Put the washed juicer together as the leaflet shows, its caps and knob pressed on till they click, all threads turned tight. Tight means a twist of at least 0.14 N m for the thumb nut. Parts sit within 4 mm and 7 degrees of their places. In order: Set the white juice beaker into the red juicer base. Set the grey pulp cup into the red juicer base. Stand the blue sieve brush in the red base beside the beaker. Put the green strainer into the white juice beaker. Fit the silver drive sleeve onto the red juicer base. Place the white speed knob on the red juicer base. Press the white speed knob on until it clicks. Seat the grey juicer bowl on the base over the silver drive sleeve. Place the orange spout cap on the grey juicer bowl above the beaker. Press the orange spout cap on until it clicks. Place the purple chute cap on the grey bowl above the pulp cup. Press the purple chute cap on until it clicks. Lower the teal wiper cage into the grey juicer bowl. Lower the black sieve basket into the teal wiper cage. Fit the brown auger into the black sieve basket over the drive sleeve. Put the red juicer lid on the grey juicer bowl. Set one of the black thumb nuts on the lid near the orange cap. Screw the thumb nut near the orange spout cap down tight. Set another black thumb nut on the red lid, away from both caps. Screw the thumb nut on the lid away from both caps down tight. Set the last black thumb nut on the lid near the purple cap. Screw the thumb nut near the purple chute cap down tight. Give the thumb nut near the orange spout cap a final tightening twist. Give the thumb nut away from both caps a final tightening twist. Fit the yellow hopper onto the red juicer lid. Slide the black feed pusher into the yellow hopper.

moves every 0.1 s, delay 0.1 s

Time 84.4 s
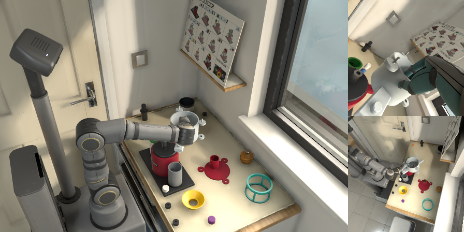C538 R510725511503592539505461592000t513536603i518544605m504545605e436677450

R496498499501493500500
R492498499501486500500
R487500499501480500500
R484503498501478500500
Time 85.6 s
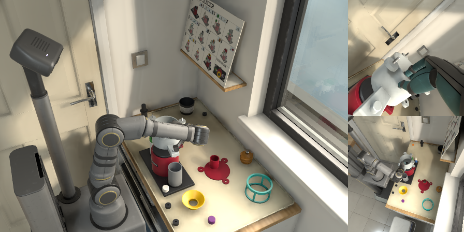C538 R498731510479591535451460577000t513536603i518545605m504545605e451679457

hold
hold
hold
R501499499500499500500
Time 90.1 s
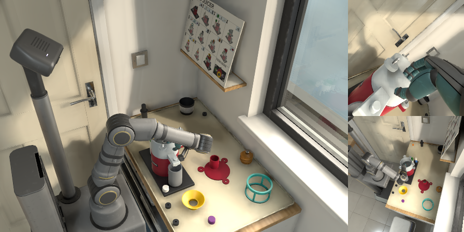C538 R498743510475592532443460572026t513520604i518559605m503559605e457681460

R488467526497509498500i500499500
R483476542495515497500
R480484554493520496500
R480491561491522496500
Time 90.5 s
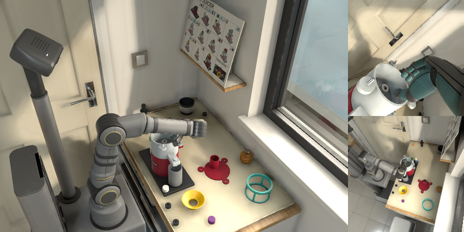C538 R495731518480593530449464578027t513519604i518559605m503559605e449679458

R480496564490523496500
R479502563491523496500
R477509562491522497500
R473517558492520497500
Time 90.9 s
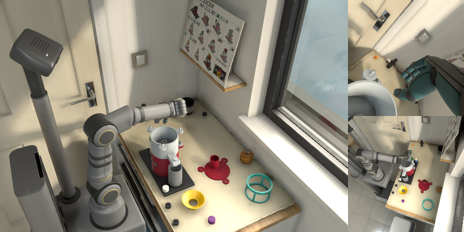C538 R488729540492597522471477593027t513519604i518559605m503559605e442678457

R469523554493518498500
R465528549494515499500
R462530545495513499500
R460532542496511499500
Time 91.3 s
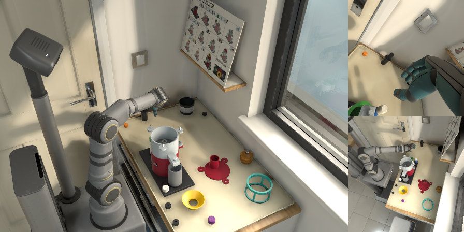C538 R477737559499599513493487599027t513519604i518559605m503559605e443678461

R458533540497510500500
R457533538497508500500
R456533537497507500500
R456533537497507500500
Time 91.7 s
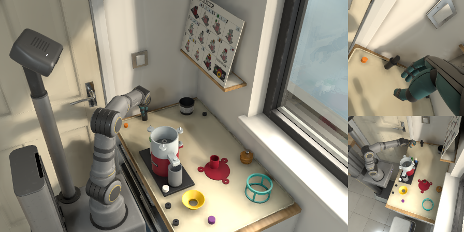C538 R462748573500600508506492600027t513519604i518559605m503559605e445680471

R456534536498507500500
R458536535498507501500
R461538534498507501500
R467544531497507501500
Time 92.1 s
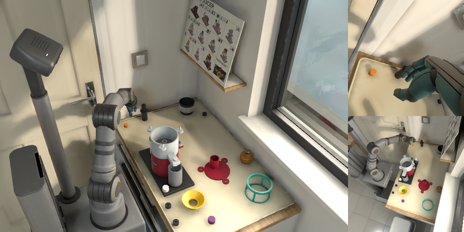C538 R446761587501600504514496599027t513519604i518559605m503559605e441686485

R473548528498507500500
R483545519499505500500
R492536511499503500500
R499521503
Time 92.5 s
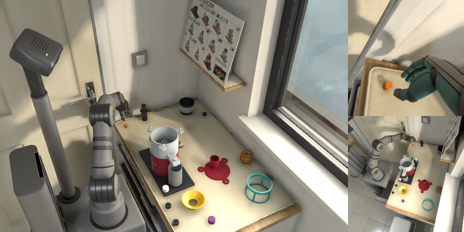C538 R435777597500600500522500598027t513519604i518559605m503559605e433697499

R500510500
hold
hold
hold
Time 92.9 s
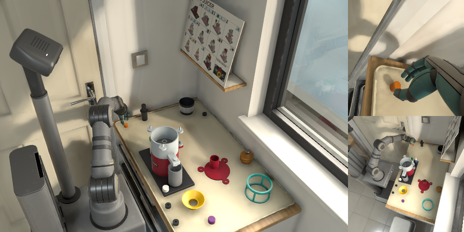C538 R434783598500600500523500597027t513519604i518559605m503559605e432700502

hold
hold
R502498500
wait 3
R501502500t500497500i500504500m500503500
R502506500t500495500i500505500m500505500
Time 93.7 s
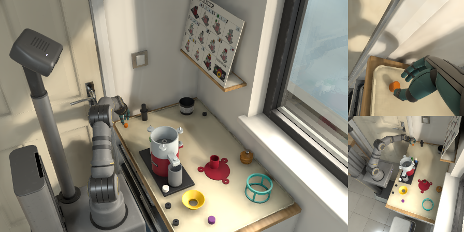C538 R435782598500600500523500597027t513519604i518559605m503559605e432700502

R503509501
R504510501t500497500
R503511500
R501511499
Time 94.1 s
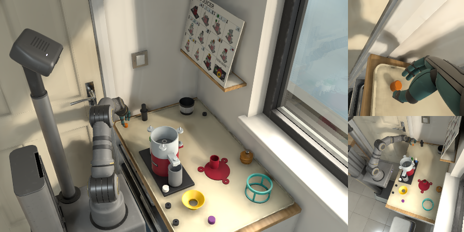C538 R435785598500600500523500597036t513515604i518563605m503564605e432701503

R500508499
hold
hold
hold
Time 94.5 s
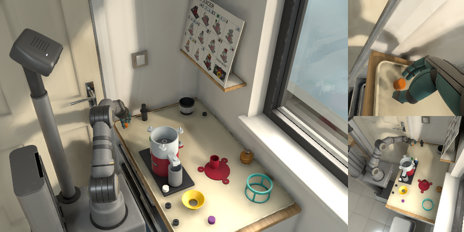C538 R435788598500600500523500597037t513515604i518564605m503564605e432702504

R501500500t500503500i500498500m500497500
R501501500t500509500i500492500m500492500
Rt500512500i500489500m500488500
Rt500511500i500489500m500488500
R501500499t500508500i500492500
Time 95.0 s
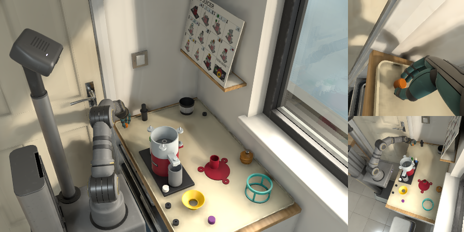C538 R435789598500600500523500597024t513521604i518558605m503558605e432703504

R501497499t500502499i500499499m500501499
R501483499t501506498i499497498m500502499
R501466498501501500500t501509497i499495498m500501499
R503449496m500499499
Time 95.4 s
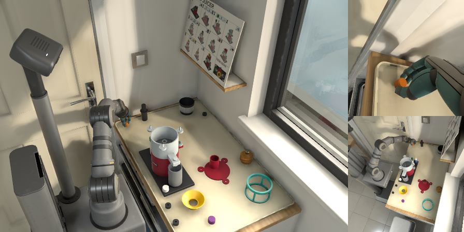C538 R435788598500600500523500597017t513524604i518555605m503554605e432702504

R505441493500502500500t501509497i500492498m500497499
R511439488499504501500t501508498
R516441483499506501500
R524447474500509500500
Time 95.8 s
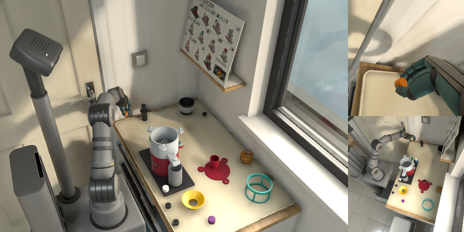C538 R437768596500600500525500597015t513526604i518555605m503553604e434694496

R530455467500511500500
R536464461500513500500
R539472457499515500500
R541479454499517500500
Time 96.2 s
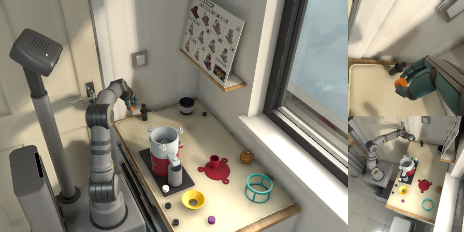C538 R448750584500600501539500592016t513525604i518554605m503553604e436685484

R541483452499520500500
R541486451500523500500
R541489450500526500500
R541494449499529499500
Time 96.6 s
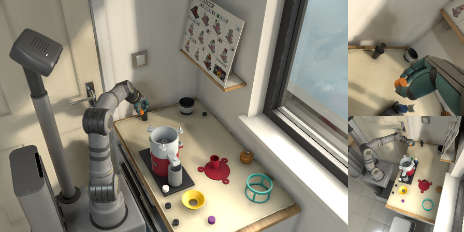C538 R463744567500600501561500579016t513525604i518554605m503553604e438680470

R539499450499531499500
R534506456499529500500
R528511464499524500500
R518509478499515500500
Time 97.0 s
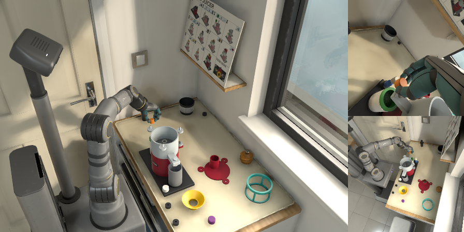C538 R476744550500600500585500553016t513525604i518554605m503553604e439678460

R508505490
hold
hold
hold
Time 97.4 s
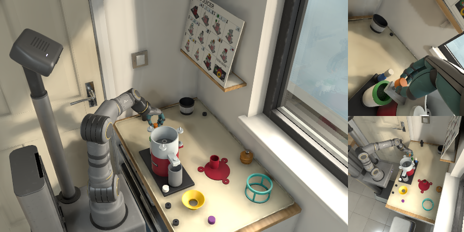C538 R479746546500600499589500545016t513525604i518554605m503553604e439678459

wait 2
R501503498503500501500
R500507496505500502500
R500510495
R500510497
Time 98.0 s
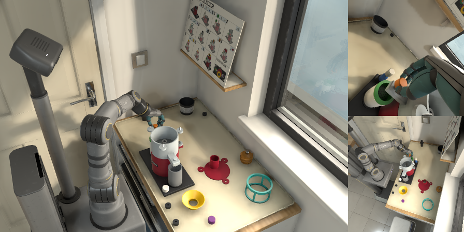C538 R479747546499600502589500545016t513525604i518554605m503553604e439678458

R501507499501500500500
hold
hold
hold
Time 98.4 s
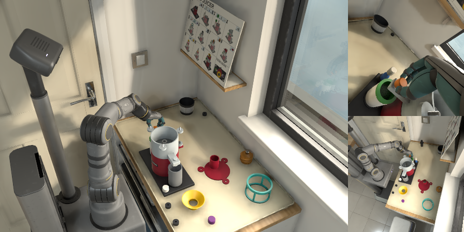C538 R479750545498600504589500545016t513525604i518554605m503553604e439678457

R501501499t501507498i499494499m500499500
R501502500t500502500i500498500
Rt500499500i500501500m500501500
Rt500498500i500501500m500501500
Rt500498500i500502500m500502500
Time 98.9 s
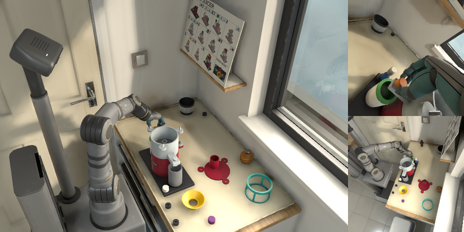C538 R479751545498600504589499545017t512525604i518555606m503553605e439678457

R500499499t500498500i500503500m500503500
R500491499t500494500i500506500m500506500
R501483499m500506500
R501484500m500505501
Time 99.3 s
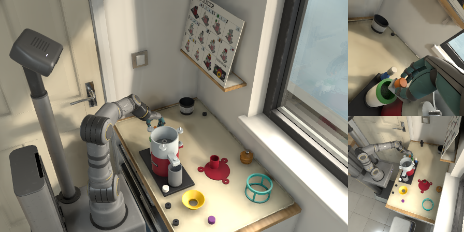C538 R478750545498600504589500545023t512522604i518558605m503556605e439678457

hold
hold
Rm500501500
R501500499
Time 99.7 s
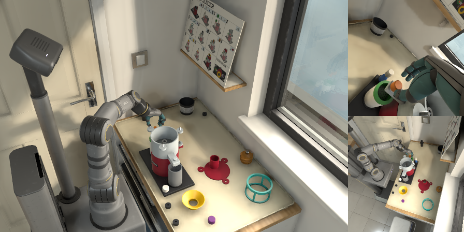C538 R478746546498600504589499545031t512517604i518562605m503561605e439677456

Rt501503500i500497500m500497500
R502500500498500499500t501505500i500494500m500495500
R502501502496500498500
R502501502496500499500t500504500i500494500m500495500
Rt500503500i500494500m500495500
R501500499499500500500t500503500i500494500m500495500
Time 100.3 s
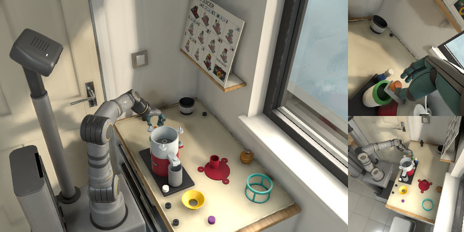C538 R479746546500600501589499545023t513521604i518557605m503557605e439678458

Rt500503500i500494500m500494500
Rt500503500i500494500m500494500
Rt500504500i500494500m500494500
Rt500504500i500494500m500494500
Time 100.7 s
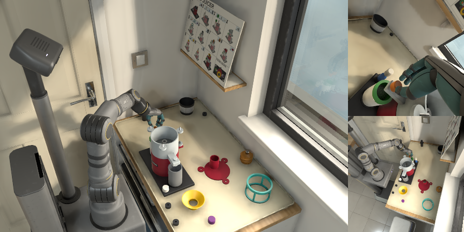C538 R479746546500600500589500545013t513525604i518550606m503551606e439678458

R501500500t500504500i500494499m500494499
R501504501t500504500i500496499
R500508502t500504500
R500510501t500504500m500498500
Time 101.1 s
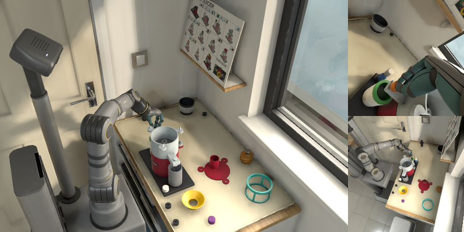C538 R479747546500600500589500545002t513529604i518543606m503544605e439678458

R500510500t500505500
R501511500t499505500
R502512500t499505500
R502514499t501517493i499490496m501496498
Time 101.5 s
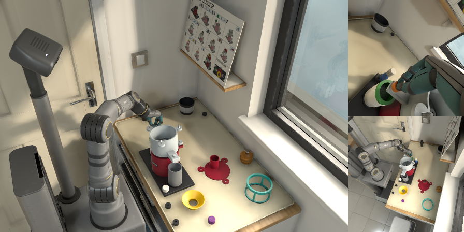C538 R478749547500600500589500545000t513533605i518541605m503540604e439678460

R503517499t505532481i497478488m501491495
R503517499t508542468i496471481m501486491
Rt508540470m501488492
R504500501500500500500
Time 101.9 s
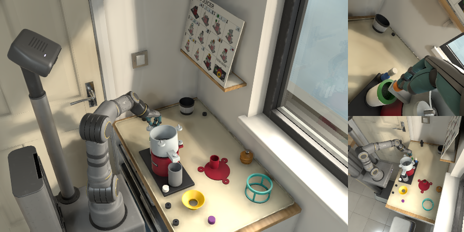C538 R477750547500600501589500545000t512537603i518538604m504538603e439678460

Rt508538472i497478484
Ri497478484
hold
hold
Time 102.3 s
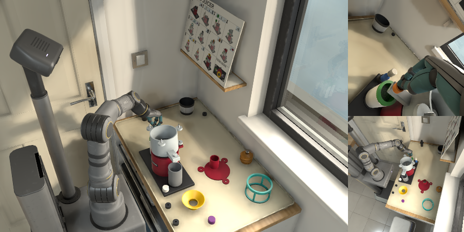C538 R478750547500600501589500545000t511538603i517536603m504538602e439678460

hold
R501497498t507533478i498481488m501491495
R502492496499500500500t505526484i499486492m500494497
R502487496t503519489i500491495m500497499
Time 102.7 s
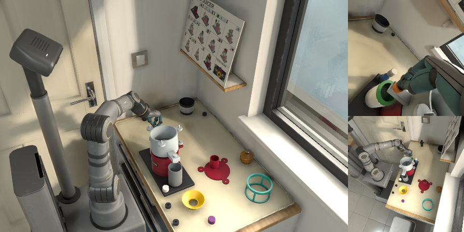C538 R478749547500600501589500545000t511538603i517536603m503538602e439678459

R502485497t502512494i501495498m498499500
R502488498t500503497i503500500m496502501
Rt500497500i503504502m498503502
hold
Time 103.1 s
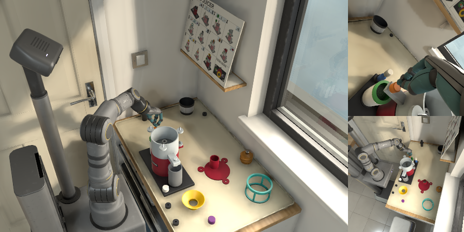C538 R478745546500600500589500545000t511539602i519538604m503540604e439678457

Rt499498500i500504501
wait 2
Rm501499500
R500501500t501500500
hold
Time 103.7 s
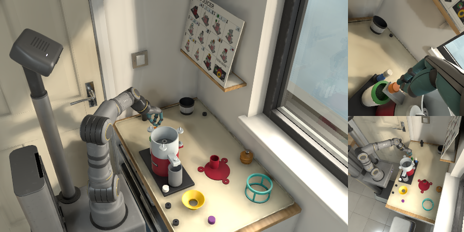C538 R479744546500600500589500545000t509536602i519538604m502543606e439678457

Rm500499499
hold
hold
R504483497500500505500t501498501i501505502m500501500
R508468492499499511500t501488502i502514504m500511501
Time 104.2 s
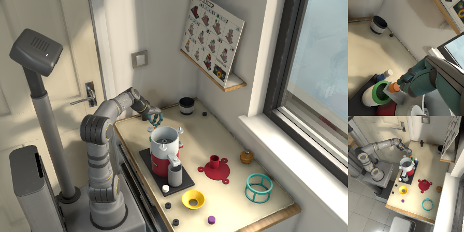C538 R478744546500600500589500545000t510536602i519538604m502542605e439678457

R520459479499497518500t501477502i502527504m500519502
R530463467498496523500t501476501i501526501m500523500
R539470458499495523500i499520499m501517499
R542478453499494521500m501510499
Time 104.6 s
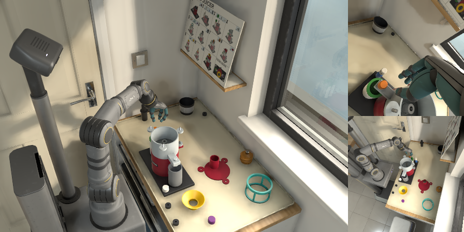C538 R483733540482598498587517547028t511518604i521559609m502558607e440677454

R544486451499494516500t501497500i498505498m501504499
R544491450499495512500
R545494450499496508500i499500499
R545497450499496506500t501501501i499499499
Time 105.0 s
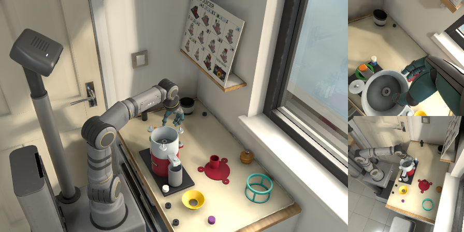C538 R498726523461592495577536552046t511510604i519569606m503568605e442678454

R544500450499496503500
R543503449
R541506448500498498500
R540509447500498495500
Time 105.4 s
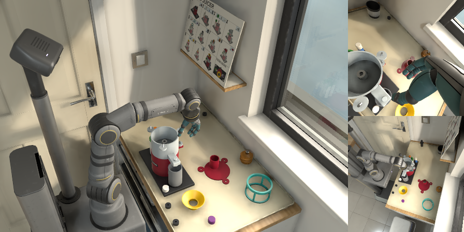C538 R514726505456589493573540555044t512511605i518568605m503568605e446678459

R537513447501498492500
R534517447501499490500
R529523446502499488500
R525528446502499486500
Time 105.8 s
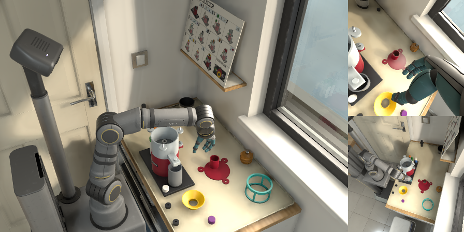C538 R526729488462592493574535557044t512511605i518568605m503568605e449679460

R520534448502499484500
R516539451503499483500
R511545455503500484500
R507551460503499486500e506501502
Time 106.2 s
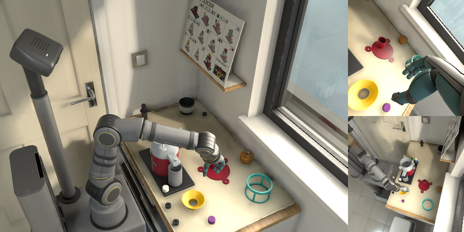C538 R536742467481598496579518559044t512511605i518568605m503568605e449679456

R504556468502499488500e515503510
R502560475501499490500
R501562483500500493500
R500562489500500496500
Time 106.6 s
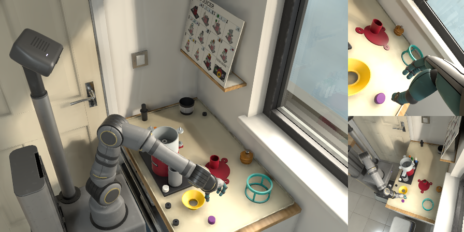C538 R538758456495600500580504560044t512511605i518568605m503568605e454680458

R500552495
R501538498
R501521500
hold
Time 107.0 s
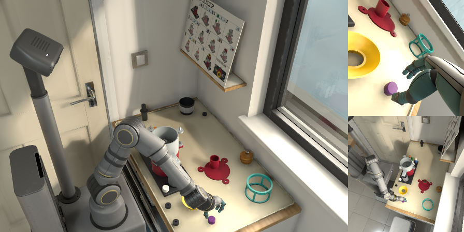C538 R538781452500600500580500560044t512511605i518568605m503568605e466685462

hold
hold
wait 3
R500499501
hold
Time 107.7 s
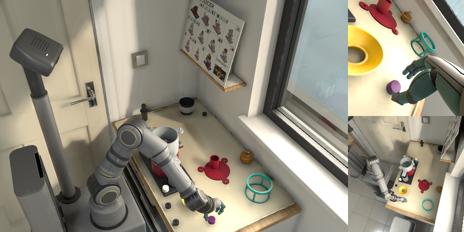C538 R538783452500600500580500560044t512511605i518568605m503568605e467685463

hold
hold
R500507499
R500513498
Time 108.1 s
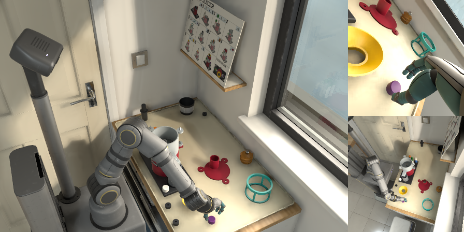C538 R538783453500600500580500560044t512511605i518568605m503568605e467685463

R500517498
R500515499
R500509499
R500504500
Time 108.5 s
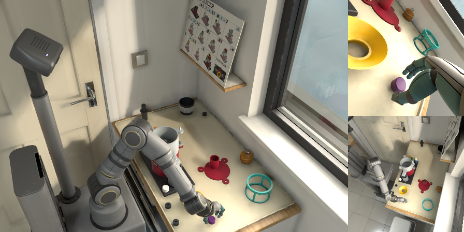C538 R538788452500600500580500560044t512511605i518568605m503568605e470687463

hold
hold
R500501500t500505500i500494500m500494500
R501502500t500511500i500489500m500489500
Rt500512500i500488500m500488500
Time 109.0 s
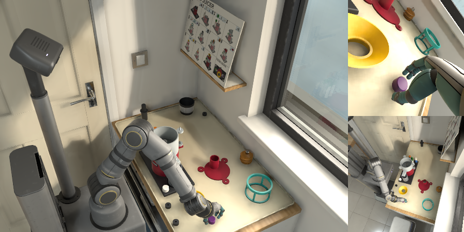C538 R538789452500600500580500560043t512511605i518567605m503567605e471688463

Rt500511500i500488500m500488500
Rt500509500i500491500m500489500
R500498500t501503499i499499499m500501499
R499485500t501508497i499497498m501501498
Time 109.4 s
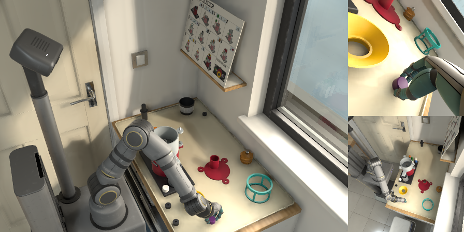C538 R538789452500600500580500560024t512519606i518556606m503555607e472688464

R498469502t502513496i499496498m501501498
R494455509t501511497
R490449517500499500500t501511497i500491498m500495499
R484450527500498500500t501510498
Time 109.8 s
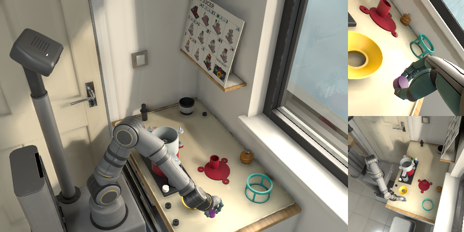C538 R538780453500600500580500560024t513521604i518558605m504558605e464684462

R480453533500497500500
R476459539500496501500
R474463540500496501500
R472466542500496500500
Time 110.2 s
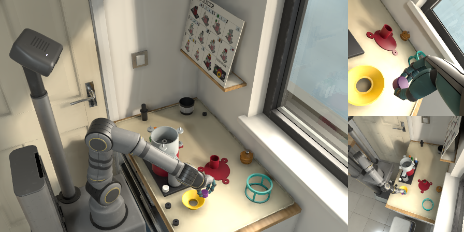C538 R529762466500600500578500563024t512520604i518557605m503556605e444678451

R470468542500496500500
R468471542500496500500
R465474542500496501500
R463479543500496501500
